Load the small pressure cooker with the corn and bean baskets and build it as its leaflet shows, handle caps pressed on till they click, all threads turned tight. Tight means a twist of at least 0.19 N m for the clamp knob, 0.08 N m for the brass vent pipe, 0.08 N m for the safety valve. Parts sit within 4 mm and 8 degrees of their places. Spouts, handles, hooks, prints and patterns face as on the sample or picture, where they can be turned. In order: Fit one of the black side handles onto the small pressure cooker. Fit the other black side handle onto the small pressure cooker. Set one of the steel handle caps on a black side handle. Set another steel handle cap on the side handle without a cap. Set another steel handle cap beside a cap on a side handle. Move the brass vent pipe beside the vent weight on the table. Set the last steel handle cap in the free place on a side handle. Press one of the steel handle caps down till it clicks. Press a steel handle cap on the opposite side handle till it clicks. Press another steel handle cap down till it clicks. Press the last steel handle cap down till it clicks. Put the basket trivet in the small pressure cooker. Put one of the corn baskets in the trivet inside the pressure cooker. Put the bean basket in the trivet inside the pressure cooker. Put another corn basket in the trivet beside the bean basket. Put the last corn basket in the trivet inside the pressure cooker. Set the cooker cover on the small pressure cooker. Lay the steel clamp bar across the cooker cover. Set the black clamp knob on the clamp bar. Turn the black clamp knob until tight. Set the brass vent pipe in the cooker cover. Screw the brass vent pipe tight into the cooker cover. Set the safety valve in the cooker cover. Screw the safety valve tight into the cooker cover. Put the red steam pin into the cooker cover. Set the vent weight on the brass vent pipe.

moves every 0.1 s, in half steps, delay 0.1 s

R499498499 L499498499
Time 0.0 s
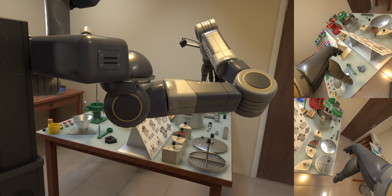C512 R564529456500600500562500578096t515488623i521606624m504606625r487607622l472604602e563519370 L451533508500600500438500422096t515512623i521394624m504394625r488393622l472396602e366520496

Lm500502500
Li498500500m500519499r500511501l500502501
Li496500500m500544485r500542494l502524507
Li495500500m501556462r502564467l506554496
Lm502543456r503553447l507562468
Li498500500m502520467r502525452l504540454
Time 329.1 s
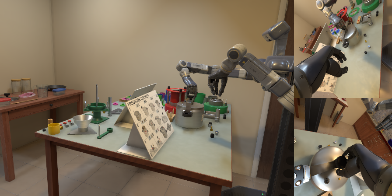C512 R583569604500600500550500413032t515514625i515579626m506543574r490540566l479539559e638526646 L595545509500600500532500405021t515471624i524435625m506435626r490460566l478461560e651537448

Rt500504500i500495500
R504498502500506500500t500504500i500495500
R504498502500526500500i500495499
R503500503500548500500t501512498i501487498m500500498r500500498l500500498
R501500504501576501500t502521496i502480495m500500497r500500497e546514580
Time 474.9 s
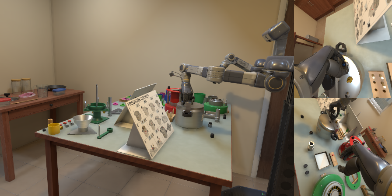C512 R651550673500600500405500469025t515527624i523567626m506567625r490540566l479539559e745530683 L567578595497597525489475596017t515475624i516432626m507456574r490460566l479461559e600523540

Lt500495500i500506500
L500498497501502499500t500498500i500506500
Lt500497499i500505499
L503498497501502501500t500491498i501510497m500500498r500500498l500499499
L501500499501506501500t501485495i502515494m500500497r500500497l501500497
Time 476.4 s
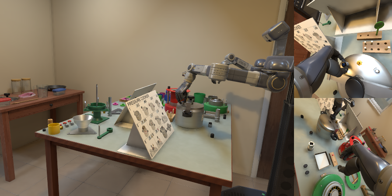C512 R651550673500600500405500469025t515527624i523567626m506567625r490540566l479539559e745530683 L566578596526597502596474509009t516471624i516438626m507456565r490459558l479460552e598519520

L501498501501608499500m500499498r499499498l500499499
L503498503501608499500e499522467
L504498502501606499500
L506498500501606499500
L504498499501606499500e497532503
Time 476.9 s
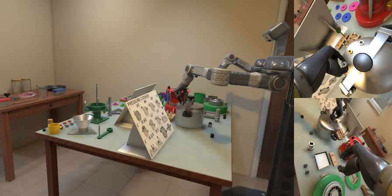C512 R651550673500600500405500469025t515527624i523567626m506567625r490540566l479539559e745530683 L566578596517597480565474429009t516470624i516438626m507455564r490458556l478459551e598523512

L506498497500606500500
L506498497500606500500
L506500497500602497500e499516542
L504500496500586497500
L504498496500566500500
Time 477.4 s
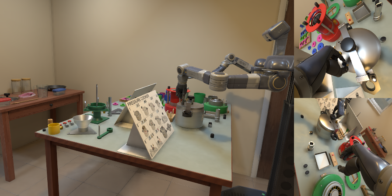C512 R651550673500600500405500469025t515527624i523567626m506567625r490540566l479539559e745530683 L567578596493597475477474406009t517470624i516438626m507455563r490458556l478459551e597530517

L503498497500536500500
L502498496
hold
hold
Lt500492498i501509497r500499500
L500498497499494499500t499500500i500501500r500500499
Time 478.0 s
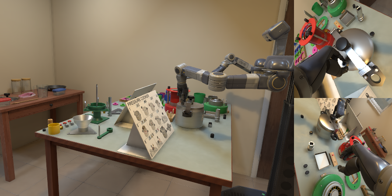C512 R651550673500600500405500469025t515527624i523567626m506567625r490540566l479539559e745530683 L567578596487597478456474414009t517470624i516438626m507455563r490458556l478459551e597531521

L500500497499474499500t500502500i500499500r500501500
L499500499499450499500t500503500i500498500r500501500e501494477
L497500497500424500500t500503500i500496500
L496498496500404500500t500504500i500494500m500501503r500500502l500501502e501488463
L496498496501398499500t499502500i499496499m500501506r500501504l500501504e501480469
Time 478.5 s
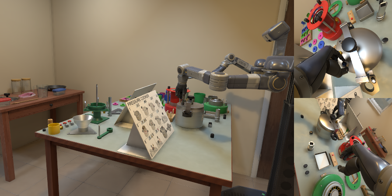C512 R650550673500600500405500469025t515527624i523567626m506567625r490540566l479539559e745530683 L566578596499596474499474404015t516474624i516434626m507455564r490459556l478459551e597530516

L497498497501396499500l500501503
L499498496500394500500m499500506r500501506l501501505e502468493
L499498496500394500500m499500505l501501504
L499500496500394500500i500501500m500501504r500500504l501501504e501468521
L500500494500394500500m500500502r500500502
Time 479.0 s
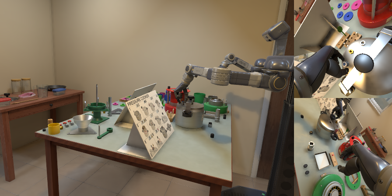C512 R651550673500600500405500469025t515527624i523567626m506567625r490540566l479539559e745530683 L566578596522597485580474447018t516475624i515430625m506456572r490460564l479461558e598523512

L499498493501394501500m500500501r500500502e501480538
L500498492501396501500
L502498493501396499500m500500501e502492551
L504500493501394499500
L504498493500394500500e504504560
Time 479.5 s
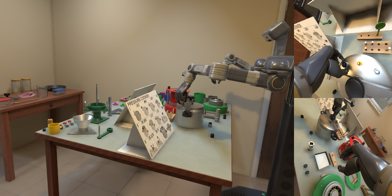C512 R651550673500600500405500469025t515527624i523567626m506567625r490540566l479539559e745530683 L566578595522597513584474548017t516475624i515431625m506457574r490460566l479461559e598518525

L506500494500396500500e506510558
L506498494500396500500e507512557
L506500494500398500500e509516550
L506500494500416500500e508514540
L504500496500438500500e506512527
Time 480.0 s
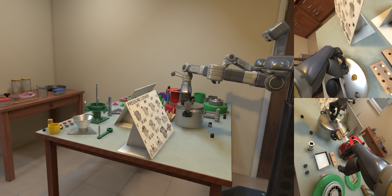C512 R651550673500600500405500469025t515527624i523567626m506567625r490540566l479539559e745530683 L566578595503597526510474596017t516475624i515431625m506457574r490460566l479461559e600521538

L503498497500466500500
L503498497
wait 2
Lt500496500i500503500
Lt500495500i500504500
L501498499500502500500
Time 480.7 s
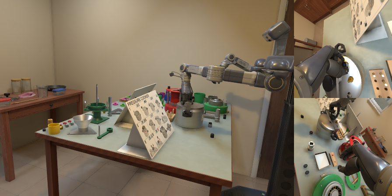C512 R651550673500600500405500469025t515527624i523567626m506567625r490540566l479539559e745530683 L567578595499597526495474597015t516474624i515432625m506457574r490460566l479461559e600522540

Li500504500
L502500496500502500500t499501500i500504500
L502500496501506501500i500504500
L500500497501524501500t500496499i500502499
L499498499500546500500t501490498i501507498m500500498r500499498l500499499
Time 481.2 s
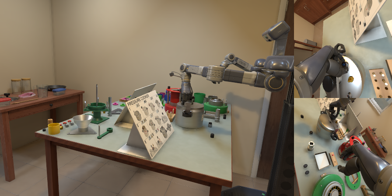C512 R651550673500600500405500469025t515527624i523567626m506567625r490540566l479539559e745530683 L567578595499597526498474597012t515473625i515436625m506457574r490460566l479461559e600522539

L496498498500572500500t501484496i502512496m500500497r500500497l501500497e495488474
L496498498500594500500t500484495i502514495
L496498498500602500500i502515495m500500497r500500497l501499497e493486455
L497498500500604500500m500500497r500500497l501499497
L497498500500604500500m500500497e495490449
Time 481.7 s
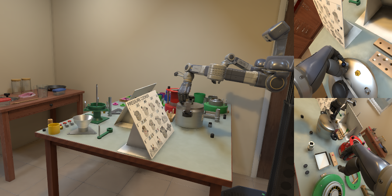C512 R651550673500600500405500469025t515527624i523567626m506567625r490540566l479539559e745530683 L566578595517597519563474573008t515470624i515438625m506457571r490460563l479461556e598519531

L499498501500604500500t501484496m500500497r500500497l500500498
L499498501500604500500e498504449
L501498501501602499500i502513496m500500497r500499497l500500498
L501498501501602499500e500516459
L501498501501604499500m500500497l500499498
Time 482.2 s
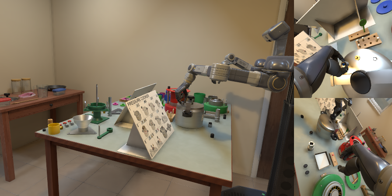C512 R651550673500600500405500469025t515527624i523567626m506567625r490540566l479539559e745530683 L566578596526597496596474487008t516470625i515438625m507456567r490460559l479460553e598519517

L504498502501604499500
L504500502503600500500t499484495i502514495m500499498r500499499e499532487
L503500500503584500500
L501498499500562500500
L501498499500534500500m500499499r499499499l500499500
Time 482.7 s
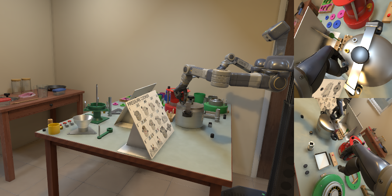C512 R651550673500600500405500469025t515527624i523567626m506567625r490540566l479539559e745530683 L566578596512597477547474415009t517470625i515438625m507456564r490459557l478459551e597526511

hold
hold
L500498497501500499500t499488497i502511497
L500498497501502499500t500496499i501504499
Lt500501500i500499500
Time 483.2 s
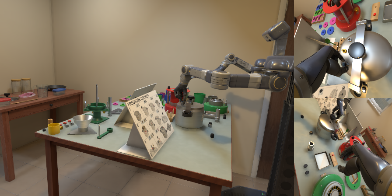C512 R651550673500600500405500469025t515527624i523567626m506567625r490540566l479539559e745530683 L567578596508597476533475409009t517470625i515438625m507455563r490458556l478458551e597528512

L500500497503500500500t500502500i500498500
L502500496507504502500t500503500i500497500
L503500494513510505500t500504500i500496500
L504500493520518506500e506524463
L504500490527522508500t499503500m500501505r500500502l501502502e510534455
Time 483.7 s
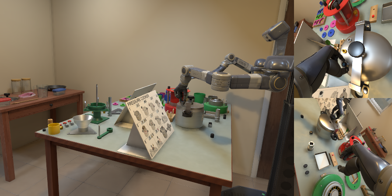C512 R650550673500600500405500469025t515527624i523567626m506567625r490540566l479539559e745530683 L566578596506598481529481406015t517474625i516434625m507455563r490458556l478458551e598530509

L503500492527520505500m500502507r500502506l500501503e511540462
L503500494520516503500t498500499i499499500m500502507r500501505l501502505e509530475
L502500496510508502500m500500506l500501503
Lm500500505r500500502l501502503
Li500499500m500500502r500500502l501501503
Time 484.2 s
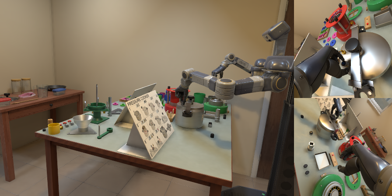C512 R650550673500600500405500469025t515527624i523567626m506567625r490540566l479539559e745530683 L566578595500600500514500401017t516476624i515431625m507457570r490459561l478460556e600537500

Lm499500502
L503500497r500500502
Lr500500502l500500501
Lt500496500i500504500m500500501r500501502l500500501
hold
hold
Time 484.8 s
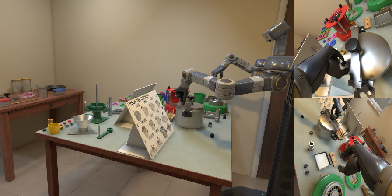C512 R651550673500600500405500469025t515527624i523567626m506567625r490540566l479539559e745530683 L567579595500600500514500401017t515475624i515431625m506457574r490459565l479462559e600537500

Lt500497500i500504500
Li500504500
Lt500497500i500504500
Lt500497500i500499500
hold
Li501506499
Lt501491497i502513496m500500497r500499498l500499498
Lt501484495i503520494r500500497l501500497
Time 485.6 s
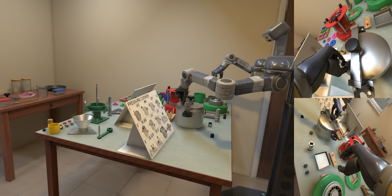C512 R651550673500600500405500469025t515527624i523567626m506567625r490540566l479539559e745530683 L567579595500600500514500401009t515469624i516435626m506457574r490460566l479461559e600537500

Lt502483494i503519493m500500497l501499497
Lt501483494m500500497r500500497l501499497
Li502518494m500500497r500500497
Lm500500497l500500498
Lm500500497r500499497l500500498
hold
Lt502483495m500500497r500499497l500499498
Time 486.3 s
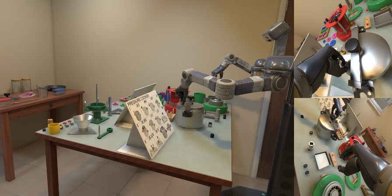C512 R651550673500600500405500469025t515527624i523567626m506567625r490540566l479539559e745530683 L567579595500600500514500401007t515468624i515437625m506456568r490460560l479460554e600537500

hold
Lm500500497r500499498l500499498
hold
L500498497500510500500
L501500499500524500500m500499499r500499499l500499500
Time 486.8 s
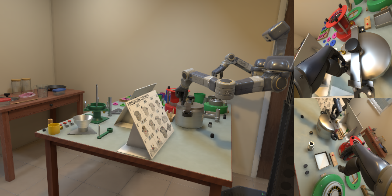C512 R651550673500600500405500469025t515527624i523567626m506567625r490540566l479539559e745530683 L567579595500600500513500401007t515468624i515437625m506456564r490458557l478459551e600537500

L501500499500540500500
L503498497500556500500
L503500497500560500500
L503500497500554500500
L503498497500548500500e493486548
